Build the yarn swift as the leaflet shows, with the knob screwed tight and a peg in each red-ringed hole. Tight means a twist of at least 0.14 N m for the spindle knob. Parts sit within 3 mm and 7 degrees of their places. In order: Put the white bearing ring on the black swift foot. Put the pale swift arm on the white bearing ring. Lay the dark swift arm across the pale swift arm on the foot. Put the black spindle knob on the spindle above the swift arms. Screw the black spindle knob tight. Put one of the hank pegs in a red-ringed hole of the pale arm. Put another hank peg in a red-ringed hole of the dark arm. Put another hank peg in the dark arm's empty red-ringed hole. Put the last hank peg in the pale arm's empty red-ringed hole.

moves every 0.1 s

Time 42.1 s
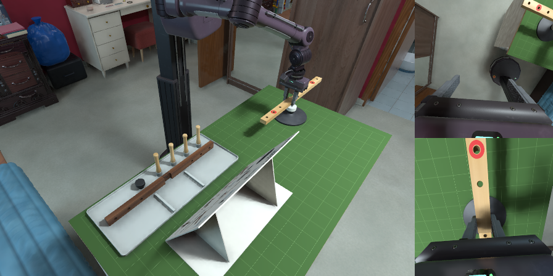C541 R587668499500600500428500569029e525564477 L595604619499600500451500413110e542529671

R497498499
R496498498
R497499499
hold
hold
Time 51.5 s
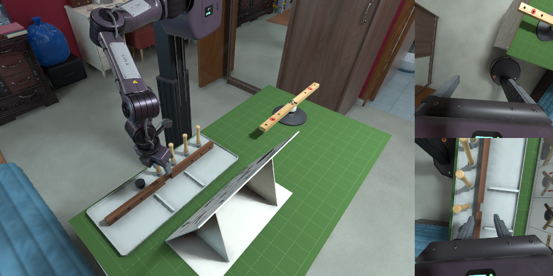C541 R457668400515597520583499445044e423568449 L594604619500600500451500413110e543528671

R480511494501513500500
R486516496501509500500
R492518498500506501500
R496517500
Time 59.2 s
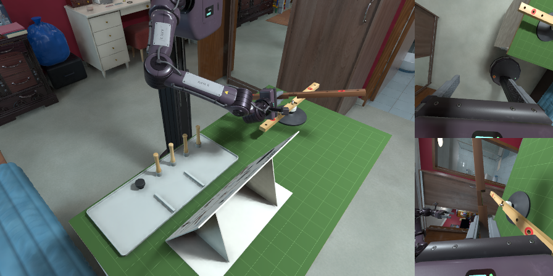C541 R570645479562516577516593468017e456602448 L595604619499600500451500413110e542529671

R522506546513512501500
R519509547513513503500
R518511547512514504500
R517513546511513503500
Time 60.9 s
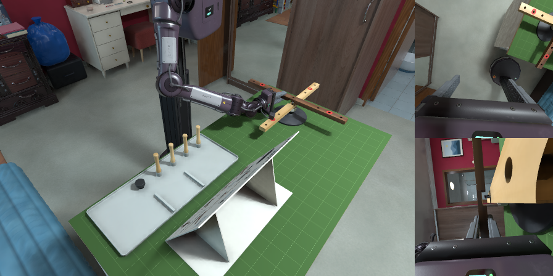C541 R586668516585500553500600500017e458630474 L595604619499600500451500413110e542529671

hold
hold
R498499499
R498499498
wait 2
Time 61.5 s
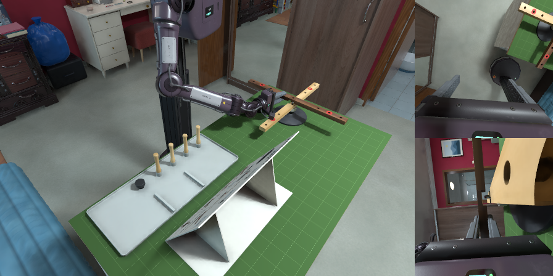C541 R586668516585500553500600500017e458630474 L595604619499600500451500413110e542529671

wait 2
R499499500
R499501499500500499500
R499502499
R499503499
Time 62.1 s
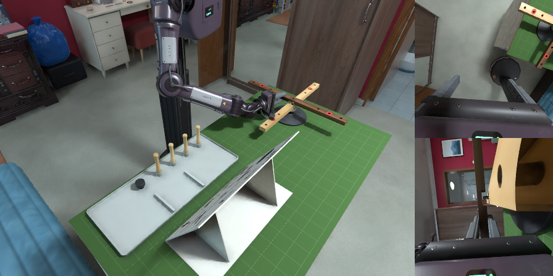C541 R586669516585500553500600500017e459630475 L595604619499600500451500413110e542529671

R499503500
R499502500
R499502500
hold
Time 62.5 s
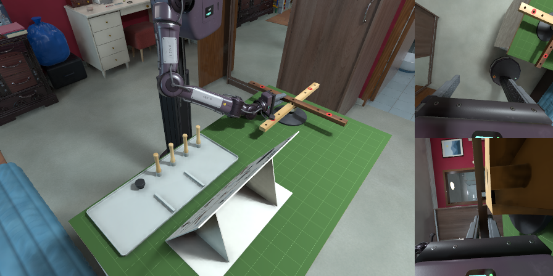C541 R587671516585500553501600500017e459630475 L595604619499600500451500413110e542529671

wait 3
R498500500
hold
hold
R498502500497500500500
R498503501494501500500
R498504501494500500500
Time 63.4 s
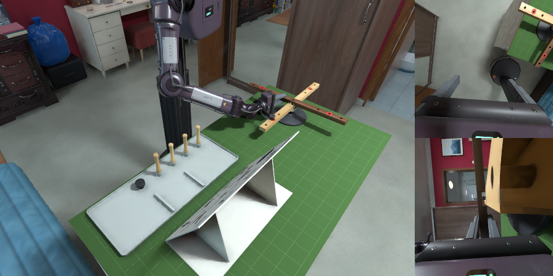C541 R587671516585502552501600495017e459630475 L595604619499600500451500413110e542529671

R497504501495500500500
R497504501
R497504501
R497506501
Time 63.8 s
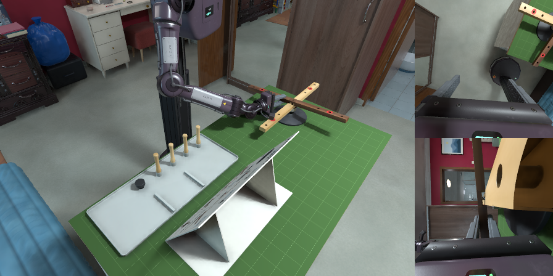C541 R587672516586503551502599489017e460630475 L595604619499600500451500413110e542529671

R497508501501499502500
hold
R497502502
hold
hold
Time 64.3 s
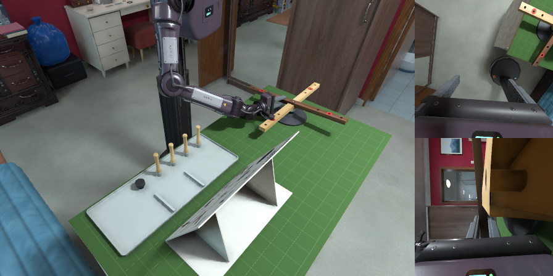C541 R587674516586504552502599490017e460630475 L595604619499600500451500413110e542529671

R497502502502500501500
R497503502504500501500
R497504501505500501500
R497505501506500502500
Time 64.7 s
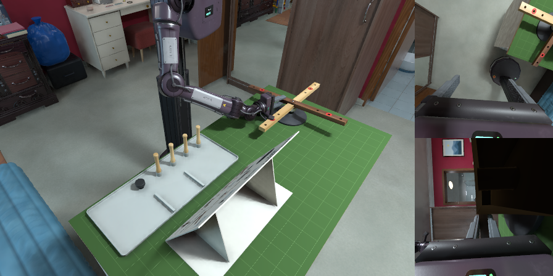C541 R587673516586500551503600495017e460631476 L594604619499600500451500413110e542529671

R497506501506500502500
R497507500505500503500
hold
hold
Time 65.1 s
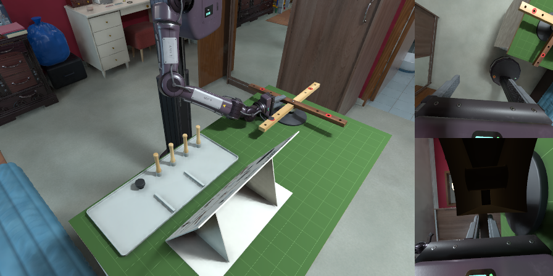C541 R587673516586498551503600499018e460632477 L594604619499600500451500413110e543528671

R497508500501501503500
R497508501502502503500
R497508501502502504500
R497508501502502504500
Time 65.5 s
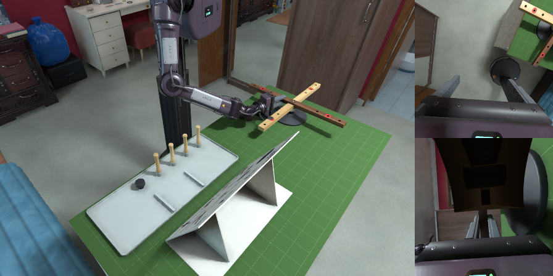C541 R587673516587498549503600499018e460632478 L594604619499600500451500413110e543528671

hold
R497508500501501503500
hold
hold
R497508501
